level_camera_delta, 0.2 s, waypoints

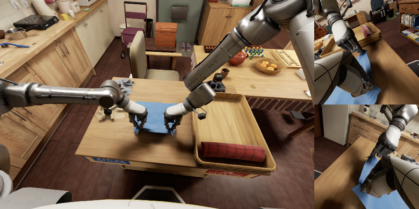R 71 569 310, -3 97 -23, -99 0 16, 0, tips 18 47 134, 17 62 136, 7 48 67, -11 46 60. L -87 571 321, 1 97 -23, -100 0 -3, 0, tips 17 -40 135, 18 -55 135, 7 -48 68, -11 -47 60. Base. Camera 638, 0 78 63, 100 0 0

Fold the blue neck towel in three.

R501492512492500502501t505536480i507462479m500500500r500499500 L501490513492500500501t505461480i508537477m500500501r500500500 B500500500
